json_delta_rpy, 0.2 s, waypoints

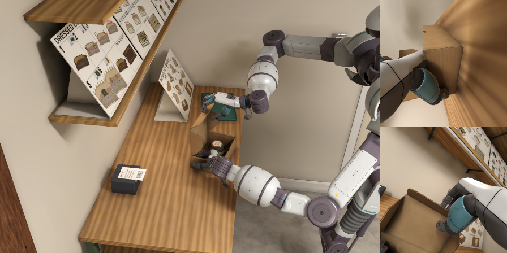R 700 -153 1088, 57 -21 -79, 75 -26 61, 37, tips 21 30 153, 30 87 154, 6 87 154. L 754 -34 880, 77 -36 -52, 40 92 -4, 3, tips 20 -42 153, 29 -65 154, 6 -66 155. Base. Camera 699 1495 2149, 5 -82 -57, -100 -5 0

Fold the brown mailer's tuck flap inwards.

{"right": {"position": {"x": -3.8, "y": 2.3, "z": -0.1}, "rotation": {"roll": 1.1, "pitch": 3.0, "yaw": 0.0}, "grip": 0.47, "thumb": {"thumb_x": 0.0, "thumb_y": -11.5, "thumb_z": 0.0}, "index": {"index_x": 0.1, "index_y": 10.6, "index_z": 0.0}, "middle": {"middle_x": 0.1, "middle_y": 10.1, "middle_z": 0.0}}, "left": {"position": {"x": 0.1, "y": -0.3, "z": -5.4}, "rotation": {"roll": -0.6, "pitch": -1.2, "yaw": -0.3}, "grip": 0.00, "thumb": {"thumb_x": 3.2, "thumb_y": -28.9, "thumb_z": -11.0}, "index": {"index_x": -0.5, "index_y": 16.8, "index_z": -7.8}, "middle": {"middle_x": 1.2, "middle_y": 11.0, "middle_z": -5.2}}, "base": {"forward": -0.1, "left": 0.0, "turn_left": 0.0}}
